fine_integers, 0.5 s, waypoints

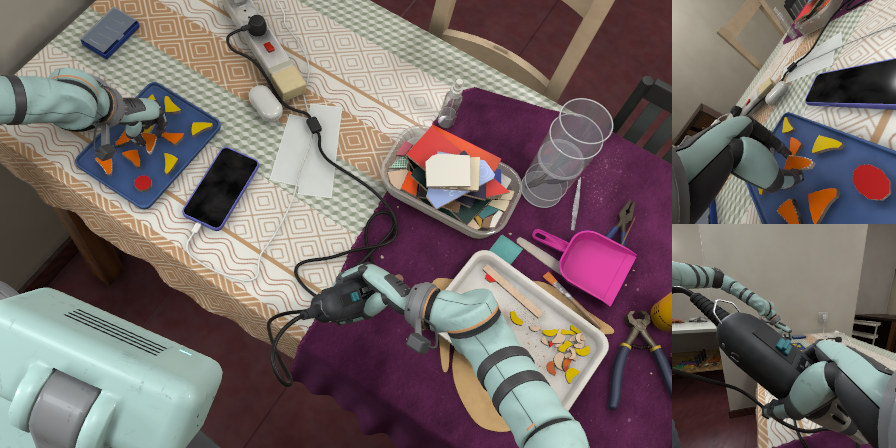R 449 -24 152, -61 48 -63, 45 87 22, 14, tips 9 14 106, 16 45 102, 4 36 93. L 510 431 45, 0 0 -100, -98 22 0, 10, tips 13 -23 105, 13 -54 106, 6 -37 57. Base. Camera 126 -202 1155, 38 23 -90, 63 -77 7
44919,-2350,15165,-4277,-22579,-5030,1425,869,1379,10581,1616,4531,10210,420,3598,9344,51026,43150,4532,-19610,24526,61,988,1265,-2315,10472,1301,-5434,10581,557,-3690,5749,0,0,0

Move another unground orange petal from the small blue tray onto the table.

44928,-2406,15291,-4281,-22610,-5024,26,1082,3031,10487,1677,3006,9491,510,2943,8704,55645,24093,4421,-16031,27041,10,0,1288,-2938,10338,1379,-4836,10431,549,-3682,5815,-5,-11,0
